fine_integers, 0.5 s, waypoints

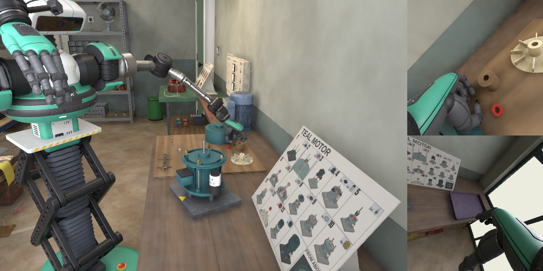R 461 -213 424, 0 0 -100, 100 0 0, 96, tips 15 -12 123, 21 106 124, 4 106 125, -13 107 122, -28 104 102. L 411 642 19, 0 -1 -100, -84 -55 1, 10, tips 18 -29 106, 18 -65 108, 7 -43 74, -10 -40 66, -21 -39 59. Base. Camera 1041 -469 539, -56 75 -35, 80 60 0
46103,-21252,42417,-22222,-22190,16,9600,1496,-1204,12306,2110,10565,12424,396,10634,12532,-1253,10669,12162,-2814,10436,10222,41075,64228,1929,27566,-14862,40,980,1778,-2925,10633,1790,-6475,10765,662,-4335,7442,-950,-4006,6558,-2100,-3900,5946,0,0,0

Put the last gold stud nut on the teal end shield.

46111,-21226,42415,-22221,-22190,14,9600,1492,-1200,12307,2112,10562,12425,393,10631,12533,-1256,10665,12164,-2815,10434,10224,41117,64334,473,27681,-14709,68,989,1772,-2913,10634,1790,-6485,10761,661,-4336,7453,-957,-4023,6521,-2078,-3892,5950,1,0,2
